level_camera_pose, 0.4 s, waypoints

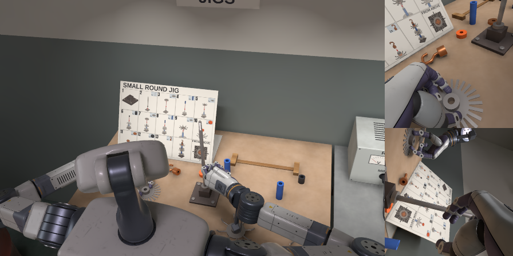R 18 910 890, 11 29 95, -96 -21 18, 36, tips 15 22 124, 23 72 126, 6 72 126, -10 40 65, -22 39 58. L -261 1057 960, 34 88 -33, -70 0 -71, 20, tips 15 -22 125, 15 -71 125, 6 -43 75, -10 -40 66, -21 -39 60. Base. Camera 1075, -5 63 78, 100 8 0
R505727473511529595404479518036t500500500i500500500m500500500r500500500l500500500 L435764490534588467430500429020t500500500i500500500m500500500r500500500l500500500 B500500500

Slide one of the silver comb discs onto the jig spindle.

R520731473515564576423459549036r500500501l501500501 Lt500499499l500500499
